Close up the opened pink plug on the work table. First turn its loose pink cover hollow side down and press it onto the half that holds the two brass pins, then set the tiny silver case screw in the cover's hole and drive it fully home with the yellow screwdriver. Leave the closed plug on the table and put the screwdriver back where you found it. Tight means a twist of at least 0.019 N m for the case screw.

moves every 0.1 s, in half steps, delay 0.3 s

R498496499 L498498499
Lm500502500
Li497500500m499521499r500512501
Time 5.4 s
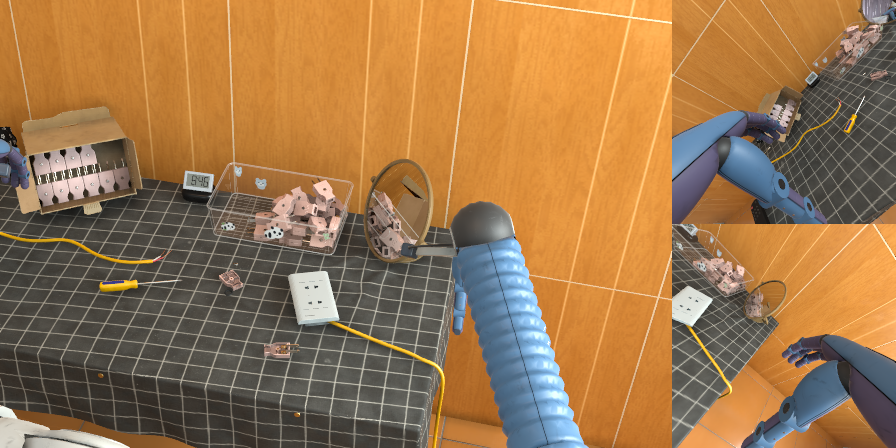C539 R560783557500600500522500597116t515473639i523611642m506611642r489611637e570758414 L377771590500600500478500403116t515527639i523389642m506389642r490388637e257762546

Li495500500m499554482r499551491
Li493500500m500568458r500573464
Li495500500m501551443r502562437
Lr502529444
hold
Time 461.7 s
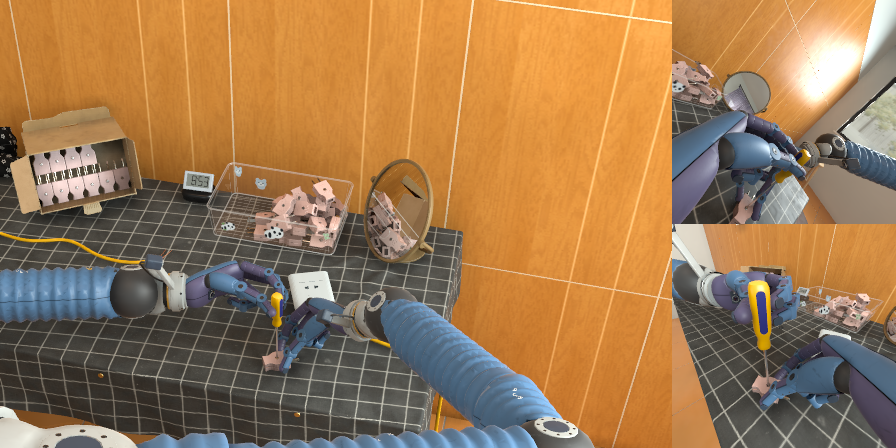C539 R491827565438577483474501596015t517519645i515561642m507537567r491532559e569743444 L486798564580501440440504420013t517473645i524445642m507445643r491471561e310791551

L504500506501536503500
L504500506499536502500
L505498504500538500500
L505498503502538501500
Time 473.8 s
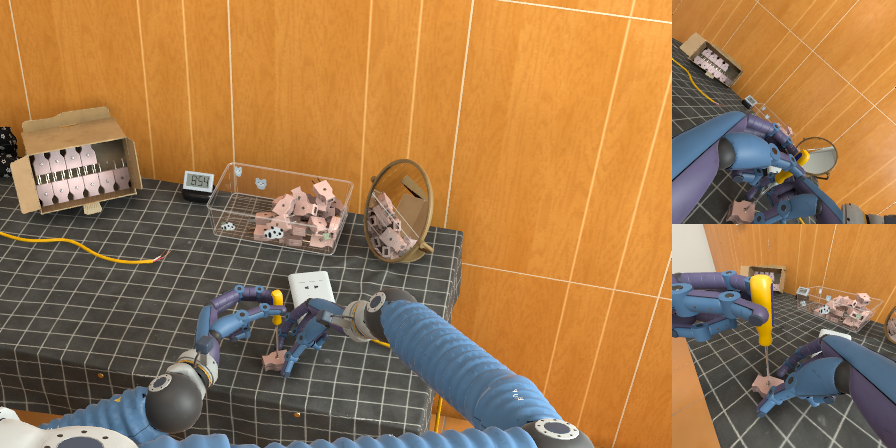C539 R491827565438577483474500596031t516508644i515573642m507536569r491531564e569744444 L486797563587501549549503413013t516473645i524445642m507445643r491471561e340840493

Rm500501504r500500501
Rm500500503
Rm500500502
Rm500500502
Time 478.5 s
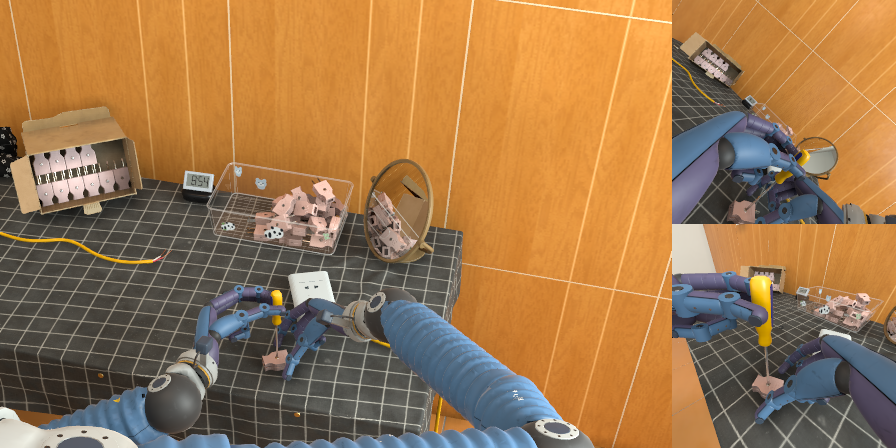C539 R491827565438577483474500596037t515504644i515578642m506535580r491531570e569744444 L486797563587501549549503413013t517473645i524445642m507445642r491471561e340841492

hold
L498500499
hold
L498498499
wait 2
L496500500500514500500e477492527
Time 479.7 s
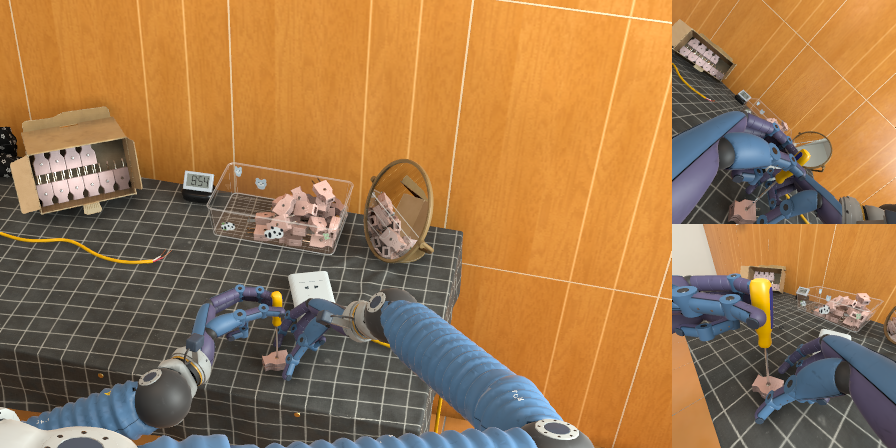C539 R491827565438577483474500596037t515504644i515578642m506535580r491531570e569744444 L486798563592500539539503408013t517473645i524445642m507445642r491471561e335839496

L497502505499532502500e453466558
L497500507499532502500e460470548
L495502506500532500500e466474539
L495502506500530500500e467468542
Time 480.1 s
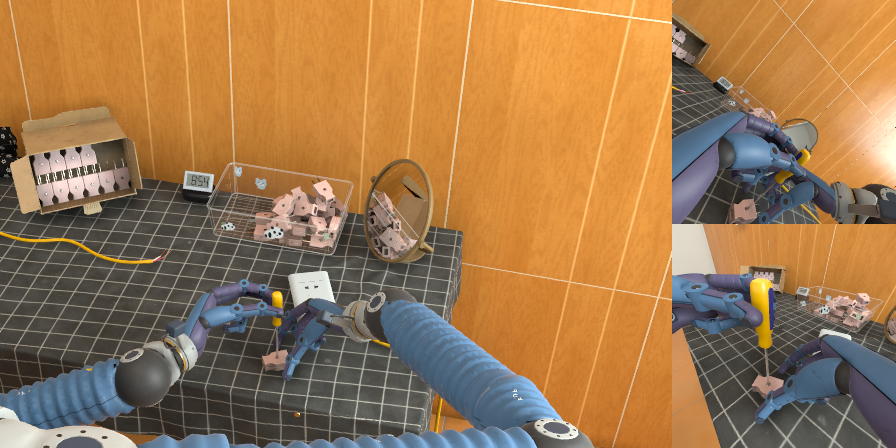C539 R491827565438577483474500596037t515504644i515578642m506535580r491531570e569744444 L486798563598501518518504402013t517473645i524445642m507445642r491471561e324834508

L496500503499520502500e479474535
hold
R499496497
hold
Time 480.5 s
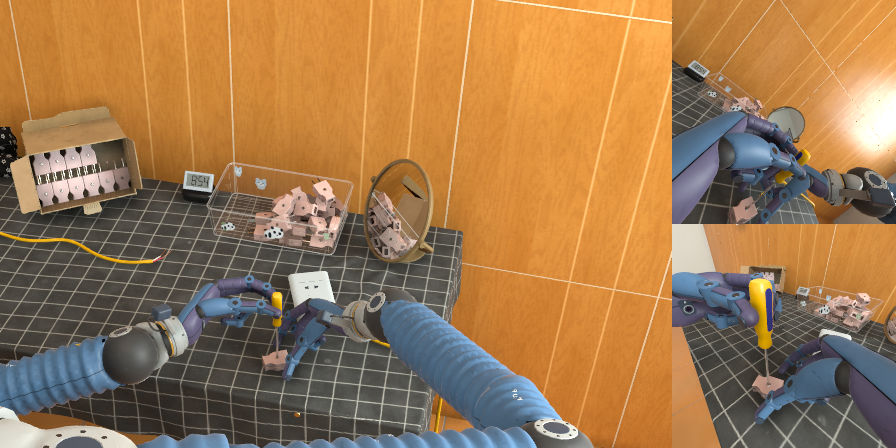C539 R491827565438577483474500596037t515504644i515578642m506535580r491531570e569744444 L486798564600501497497504400013t517473645i524445642m507445642r491471561e317828517

hold
hold
hold
hold
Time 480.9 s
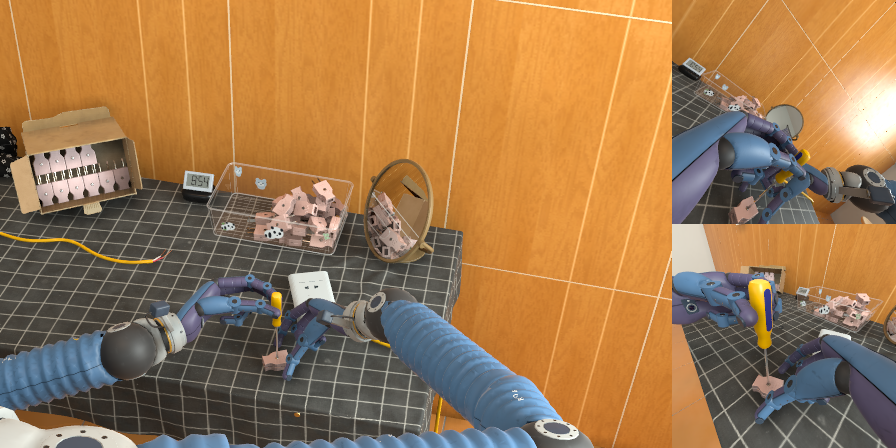C539 R491827565438577483474500596037t515504644i515578642m506535580r491531570e569744444 L486798564600501495495504400013t517473645i524445642m507445643r491471561e315826519

R498496499 L499502502500512500500
L500502504500526500500
L498502508500532500500
L498500508497532501500
L499500506499532502500
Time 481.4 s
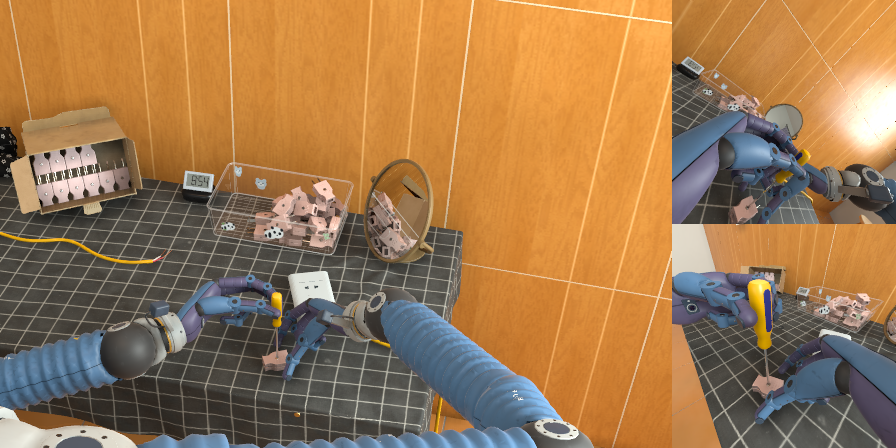C539 R491827565438577483474500596037t515504644i515578642m506535580r491531570e569744444 L486798563600501492492504400013t517473645i524445642m507445643r491471561e315825520

L499502506499532502500
L499502506499532502500
L498500508499532502500
L498500508499532502500
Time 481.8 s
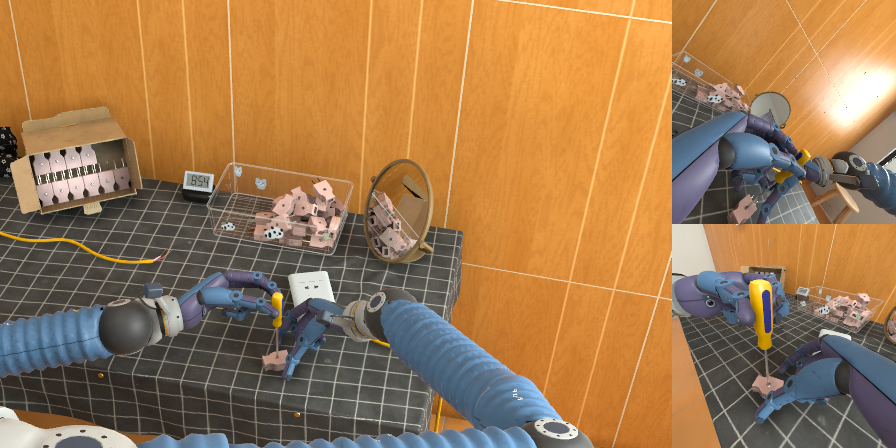C539 R491827565438577483474500596037t515504644i515578642m506535580r491531570e569744444 L486798564595501470470504405013t517473645i524445642m507445642r491471561e310812534

L499500506500528500500
L498500504502518501500
hold
hold
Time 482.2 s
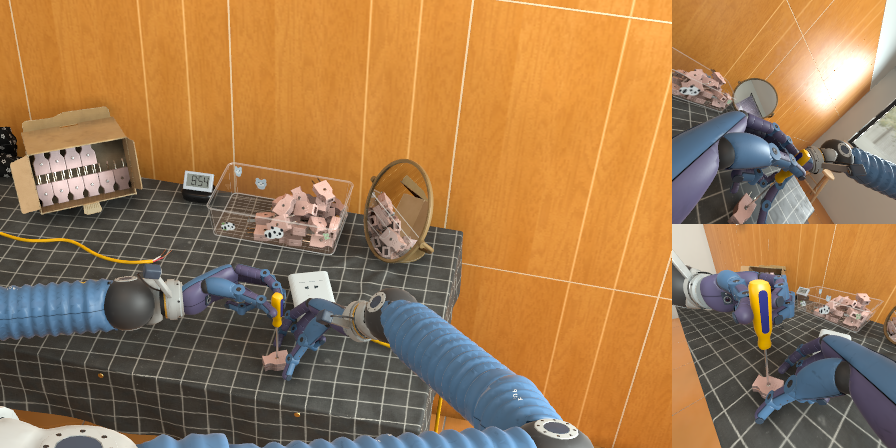C539 R491827565438577483474500596037t515504644i515578642m506535580r491531570e569744444 L486798564586501450450503414013t517473645i524445642m507445643r491471561e309797547

hold
hold
L499502502499514502500
L502502505499526502500
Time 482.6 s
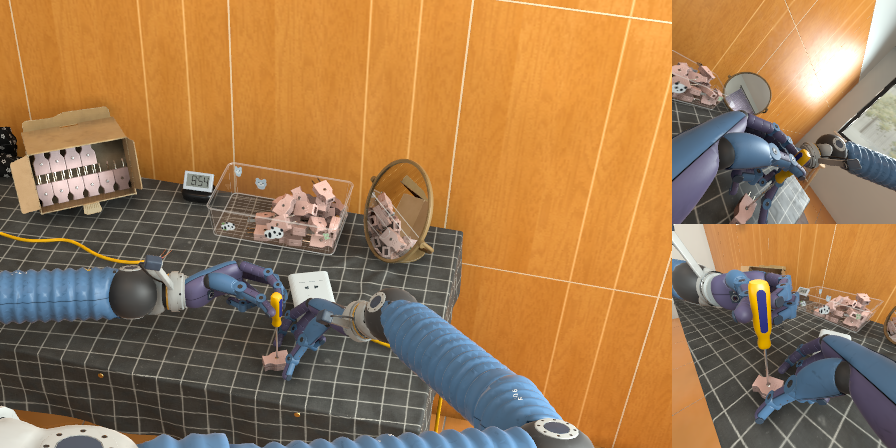C539 R491827565438577483474500596037t515504644i515578642m506535580r491531570e569744444 L486798564582501443443504418013t517473645i524445642m507445643r491471561e310792550

L503500508500530500500
L503500504500530500500
L503500504499532502500
L502500505499532502500
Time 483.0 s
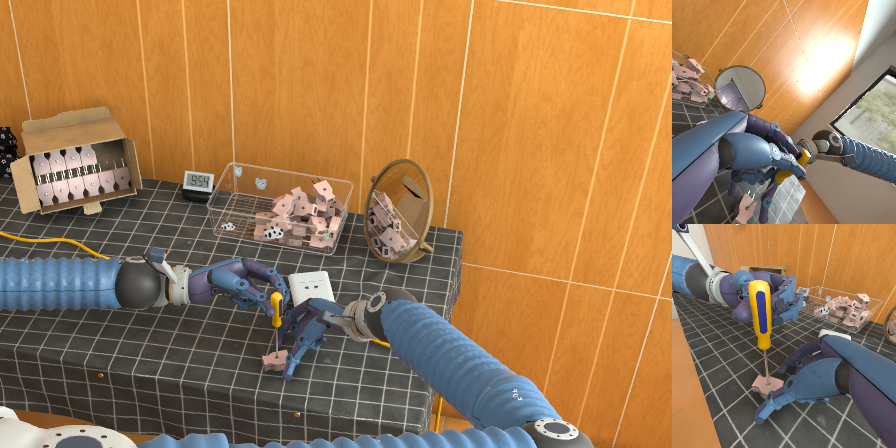C539 R491827565438577483474500596037t515504644i515578642m506535580r491531570e569744444 L486798565575501434434504425013t517473645i524445642m507445643r491471561e312786554

L505500504502532501500
L505500503502532501500
L505500503501532503500
L503500504499528502500
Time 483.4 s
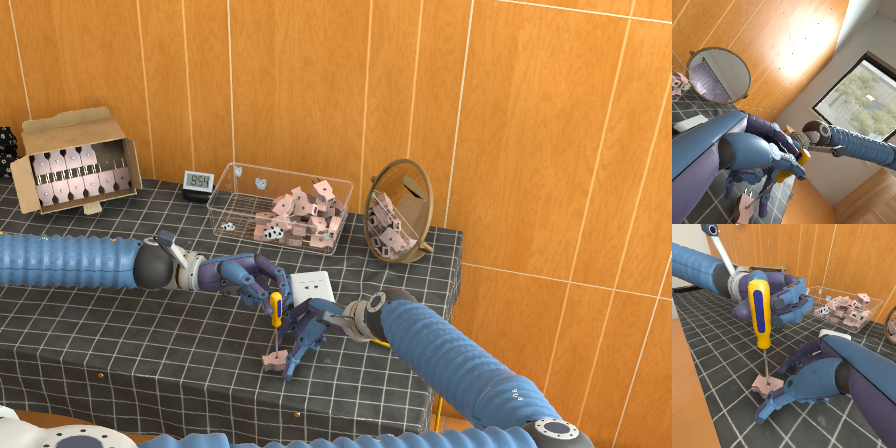C539 R491827565438577483474500596037t515504644i515578642m506535580r491531570e569744444 L486798565559501419419503441013t517473645i524445642m507445643r491471561e320776560

L500500500500518500500
L498500499502508501500
hold
hold
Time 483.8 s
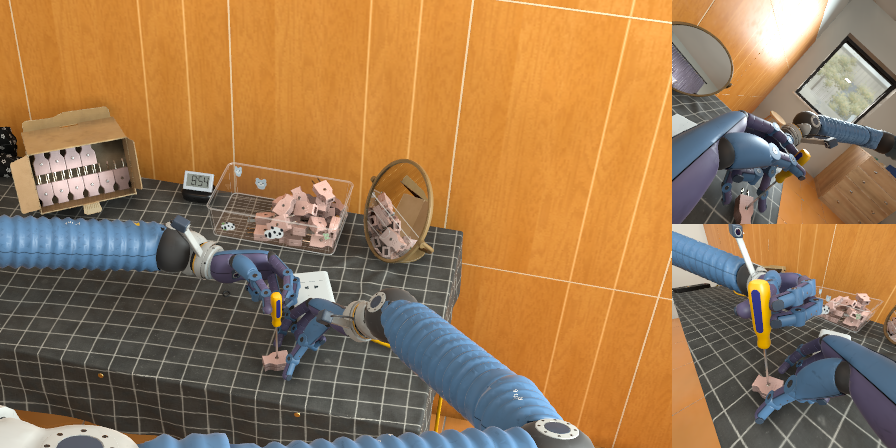C539 R491827565438577483474500596037t515504644i515578642m506535580r491531570e569744444 L487798565541501409409503459013t517473645i524445642m507445643r491471561e332769562

hold
L498496499
L498492499
L496486498
L496484498500496500500
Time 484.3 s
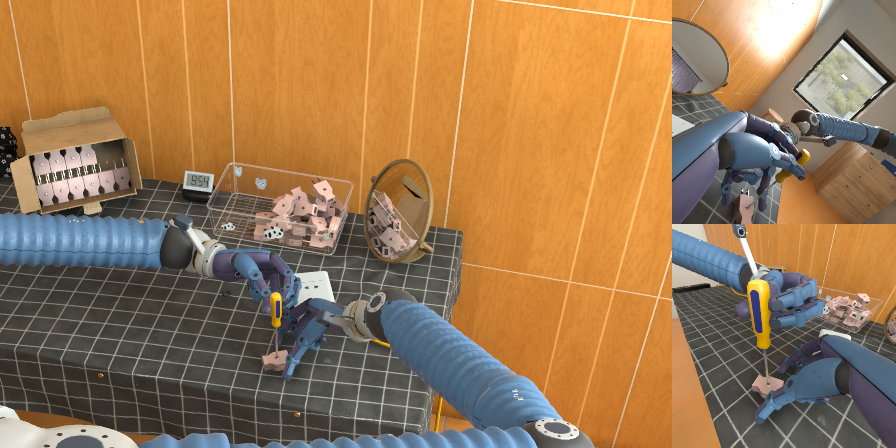C539 R491827565438577483474500596037t515504644i515578642m506535580r491531570e570744444 L487798565539502408408503461013t517473645i524445642m507445643r491471561e334768563

L491488496500476500500
L488494492498454499500
L484496488498434499500
L485498484501426498500
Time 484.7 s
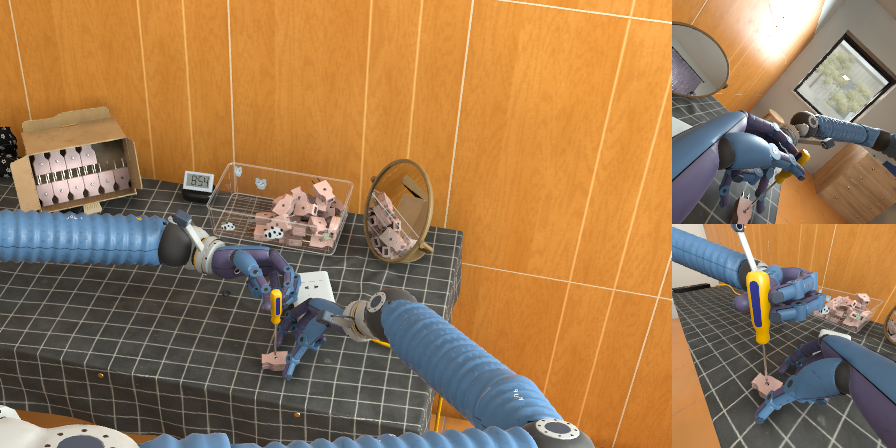C539 R491827565438577483474500596037t515504644i515578642m506535580r491531570e570744444 L487796565542502409409503458013t517473645i524445642m507445642r491471561e333767563

L486498482500430500500
L490498484498440499500
L492498485498442499500e494648391
L494500484501438498500e517648380
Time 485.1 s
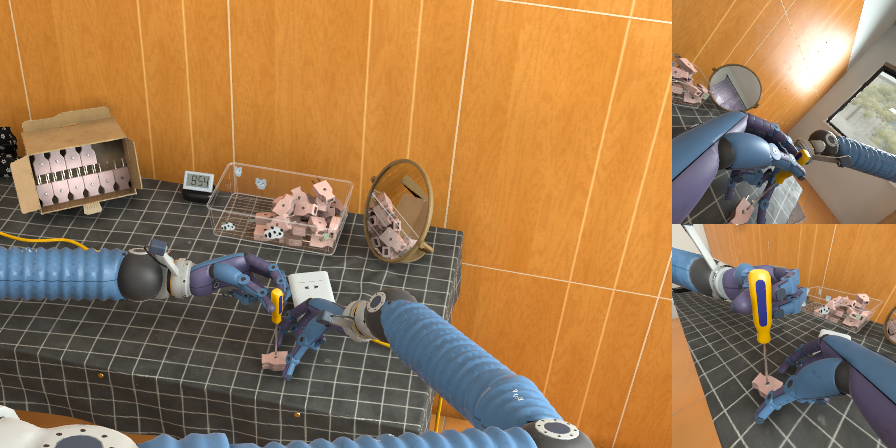C539 R491827565438577483474500596037t515504644i515578642m506535580r491531570e570744443 L486796565578502437437504422013t517473645i524445642m507445642r491471561e313781557

L495498482501430498500e539634379
L499496479500424496500e568630369
L501494478500418496500e603630345
L501496478499418497500e628614339
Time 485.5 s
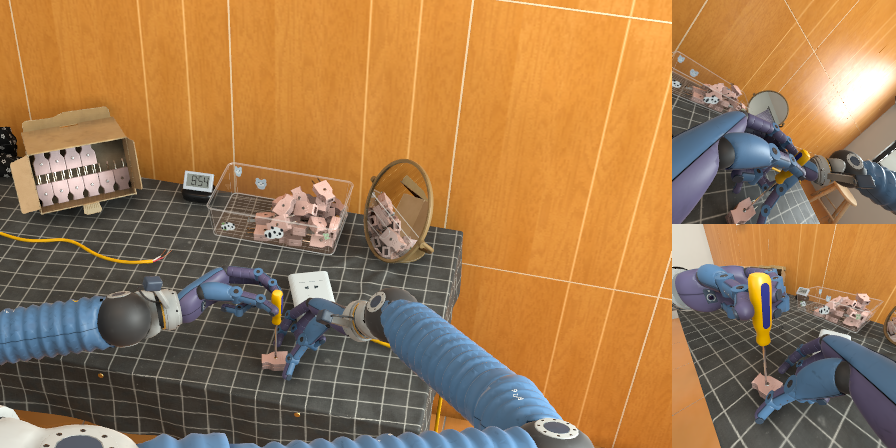C539 R491827565438577483474500596037t515504644i515578642m506535580r491531570e569744444 L486796564597503476476504403013t517473645i524445642m507445642r491471561e309809537

L503496479499424497500e630580360
L505496485501442498500e606544402
L503498493501470498500
hold
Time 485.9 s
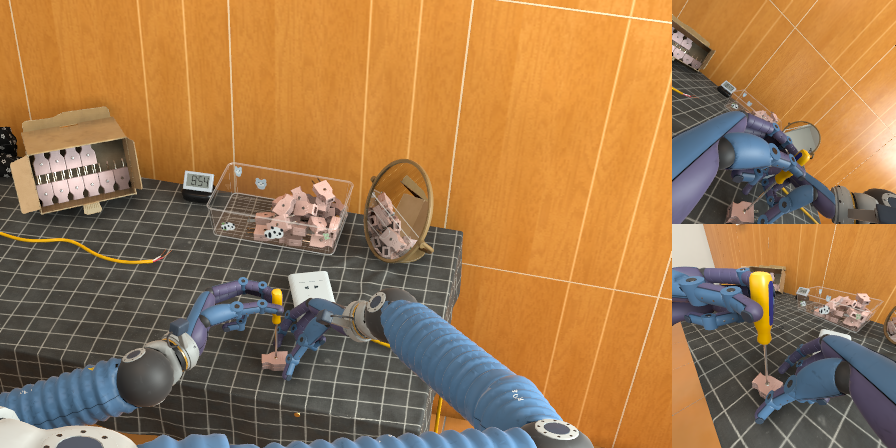C539 R491827565438577483474500596037t515504644i515578642m506535580r491531570e569744444 L486796563595502531531503405013t517473645i524445642m507445642r491471561e326834509

L497502501
R496496498
L499498497
R498496499
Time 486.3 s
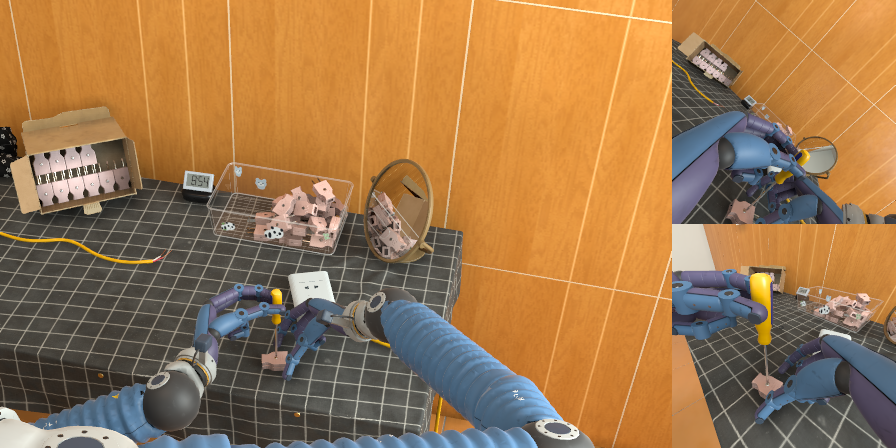C539 R491827565438577483474500596037t515504644i515578642m506535580r491531570e569744444 L486797563588501548548503412013t517473645i524445642m507445642r491471561e339839496

hold
hold
L498496499
hold
hold
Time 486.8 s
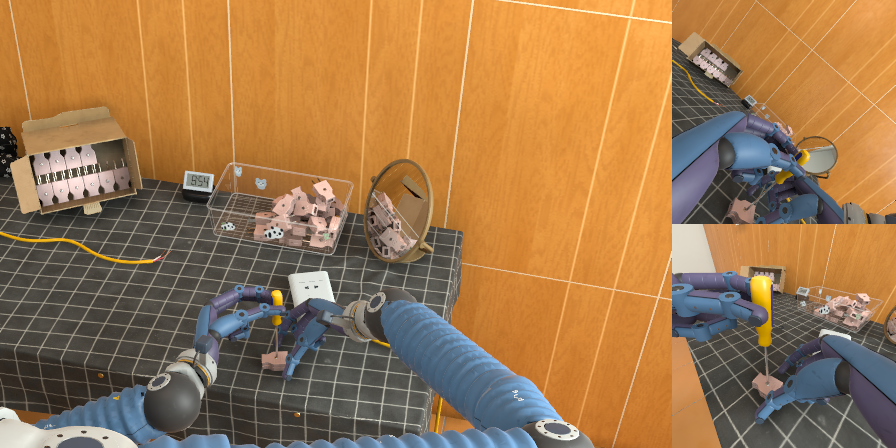C539 R491827565438577483474500596037t515504644i515578642m506535580r491531570e569744444 L486797563588501548548503413013t517473645i524445642m507445642r491471561e339839496

hold
L496496500
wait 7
L496498498
L497498496
L499498497
L498498499
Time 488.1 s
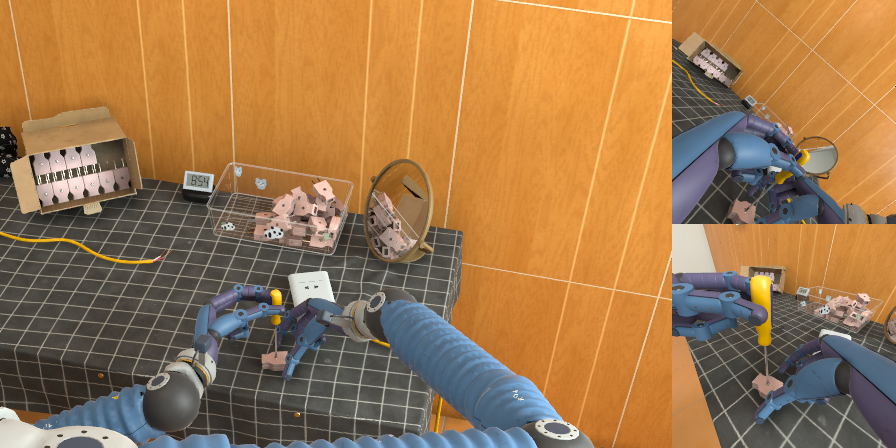C539 R491827565438577483474500596037t515504644i515578642m506535580r491531570e569744444 L486797563588501548548503413013t517473645i524445642m507445642r491471561e338839496

L498500499
L498502499
hold
hold
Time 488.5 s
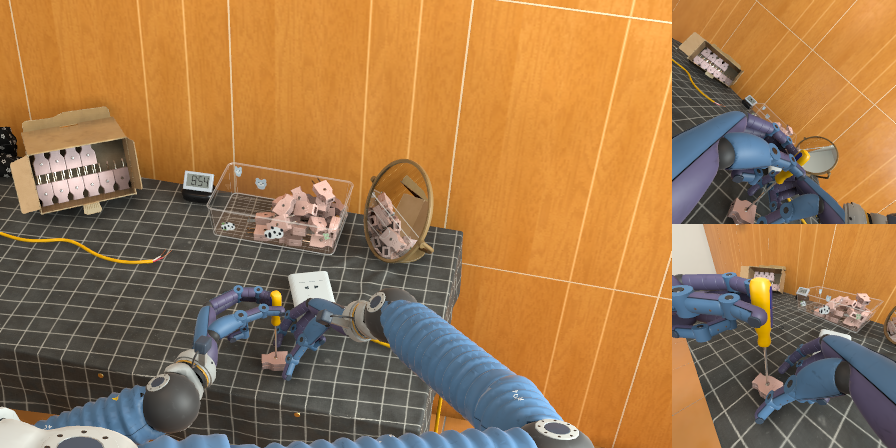C539 R491827565438577483474500596037t515504644i515578642m506535580r491531570e569744444 L486797563588501548548504413013t517473645i524445642m507445642r491471561e338840495

hold
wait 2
L497500501500512500500
L496502505500524500500e458486538
L492502507500530500500
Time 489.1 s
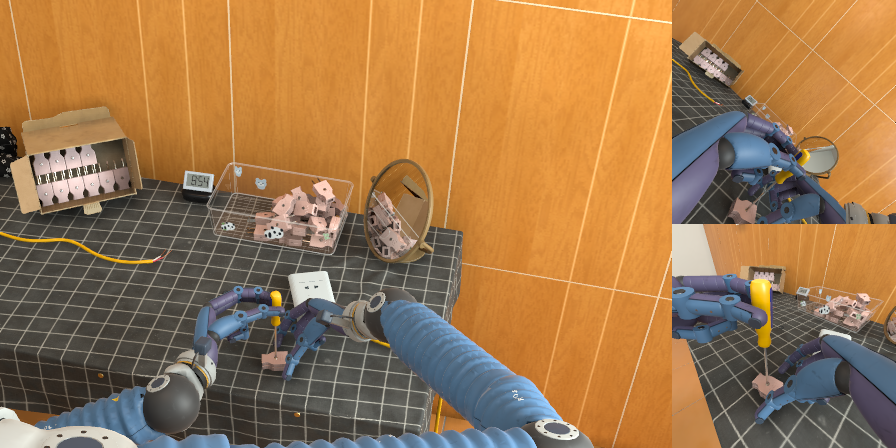C539 R491827565438577483474500596037t515504644i515578642m506535580r491531570e569744444 L486798563587501548548504413013t517473645i524445642m507445642r491471561e338840495

L495502506498532499500
L497500505500532500500e450472556
L497500505500532500500
L495502506499532502500
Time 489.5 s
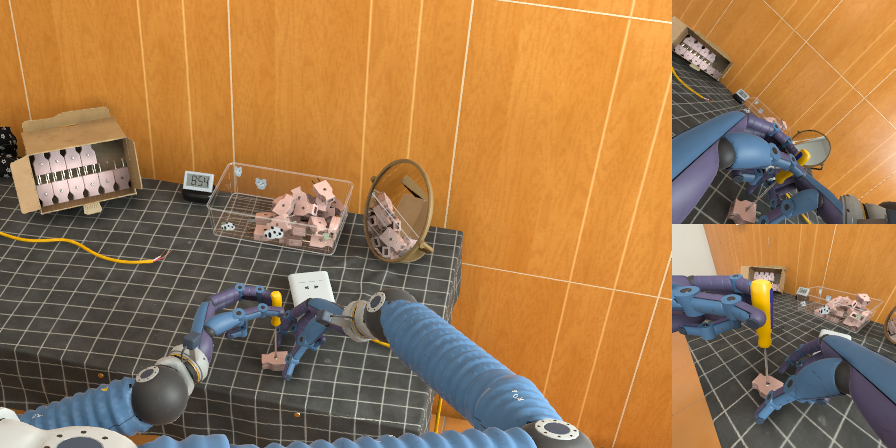C539 R491827565438577483474500596037t515504644i515578642m506535580r491531570e569744444 L485798563593501536536504407013t517473645i524445642m507445642r491471561e331837501

L495502506499532502500e459470545
L497500507499532502500e468474536
L497500505500530500500e471470539
L496500503500520500500
